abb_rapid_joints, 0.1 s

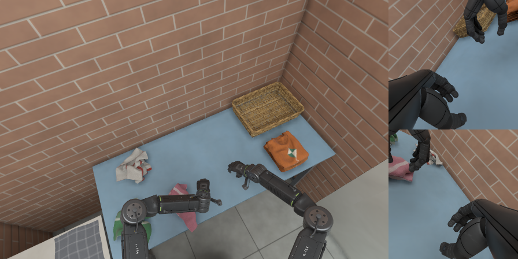R joints 88 45 -107 85 97 -31 -10, 609 -166 167, 5 6 -100, 71 70 8, 28, tips 13 19 104, 18 59 105, 3 60 105, -10 60 102, -23 62 92. L joints 94 17 -114 102 44 -66 98, 537 -13 167, 7 -1 -100, -99 9 -7, 28, tips 13 -19 104, 17 -60 105, 3 -60 105, -10 -60 102, -23 -62 92. Torso joints 777. Base. Camera 190 -17 1328, 53 4 -85, -5 -100 -7
T_ROB_R: MoveAbsJ [88.4,45.2,-106.5,84.8,97.5,-31.2,-9.8], vmax, fine, tool0;
T_ROB_R: g_MoveTo 28.4;
T_ROB_R: Set_thumb [13.0,18.6,103.9];
T_ROB_R: Set_index [18.1,59.5,105.4];
T_ROB_R: Set_middle [3.1,59.8,105.0];
T_ROB_R: Set_ring [-10.3,59.9,102.2];
T_ROB_R: Set_little [-23.3,62.0,91.7];
T_ROB_L: MoveAbsJ [94.2,16.9,-113.8,102.2,44.0,-66.3,98.4], vmax, fine, tool0;
T_ROB_L: g_MoveTo 28.2;
T_ROB_L: Set_thumb [12.5,-18.9,104.3];
T_ROB_L: Set_index [17.5,-59.5,105.4];
T_ROB_L: Set_middle [3.3,-59.8,105.2];
T_ROB_L: Set_ring [-10.3,-59.6,101.7];
T_ROB_L: Set_little [-22.9,-61.8,91.6];
Set_torso [777.0];
Set_base [0.0,0.0,0.0];

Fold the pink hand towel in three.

T_ROB_R: MoveAbsJ [89.8,45.7,-109.1,88.5,91.3,-28.8,-1.3], vmax, fine, tool0;
T_ROB_R: g_MoveTo 29.1;
T_ROB_R: Set_thumb [13.1,18.6,103.9];
T_ROB_R: Set_index [18.1,60.5,105.4];
T_ROB_R: Set_middle [3.1,60.8,105.0];
T_ROB_R: Set_ring [-10.3,60.9,102.2];
T_ROB_R: Set_little [-23.3,63.0,91.7];
T_ROB_L: MoveAbsJ [94.4,19.1,-114.3,104.4,42.5,-65.4,98.4], vmax, fine, tool0;
T_ROB_L: g_MoveTo 29.3;
T_ROB_L: Set_thumb [12.5,-17.9,104.3];
T_ROB_L: Set_index [17.5,-60.5,105.4];
T_ROB_L: Set_middle [3.2,-60.4,105.4];
T_ROB_L: Set_ring [-10.3,-60.6,101.7];
T_ROB_L: Set_little [-22.9,-62.8,91.6];
Set_base [-0.1,0.1,0.0];
